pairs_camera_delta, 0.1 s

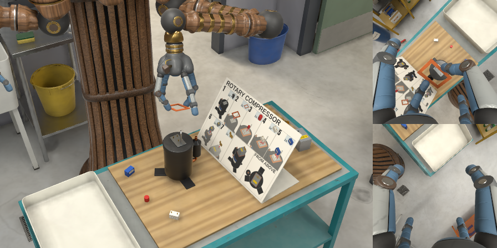R -676 -77 1503, 19 86 47, -80 41 -43, 195, tips 0 -110 179, 109 0 179, 0 109 179, -109 0 179. L -32 -68 1618, 4 96 29, -86 18 -48, 50, tips 0 34 178, 117 0 177, 0 -35 179, -115 0 177. Base. Camera 1359, -1 -76 -65

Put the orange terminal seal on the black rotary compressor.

R: position x=+0 y=+1 z=+0 | L: position x=-2 y=+18 z=+15 rotation rx=+13.5 ry=-0.7 rz=+0.7 grip=-15 thumb thumb_x=+0 thumb_y=-7 thumb_z=-3 index index_x=+0 index_y=+0 index_z=-1 middle middle_x=+0 middle_y=+11 middle_z=-4 ring ring_x=+0 ring_y=+0 ring_z=+0 | base forward=+0 left=+0 turn_left=+0.0
